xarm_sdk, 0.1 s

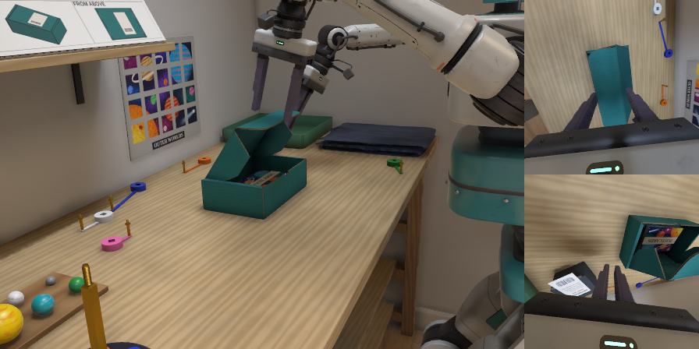R 577 -209 934, 40 29 -87, 3 94 33, 13. L 526 -11 1016, 24 -1 -97, 97 -5 24, 70. Base. Camera 65 983 1216, 42 -85 -31, -90 -43 -4
right.set_servo_cartesian([576.6, -209.1, 934.0, 159.0, 21.7, 170.0])
right.set_gripper_position(85)
left.set_servo_cartesian([525.7, -10.9, 1015.9, 166.0, -0.1, 87.4])
left.set_gripper_position(462)
base.move(0.0, 0.0, 0.0)

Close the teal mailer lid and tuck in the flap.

right.set_servo_cartesian([612.5, -198.9, 921.0, 152.3, 13.3, 171.0])
left.set_servo_cartesian([526.0, -10.8, 1015.5, 165.9, -0.1, 87.3])
base.move(-0.1, -0.1, 0.0)
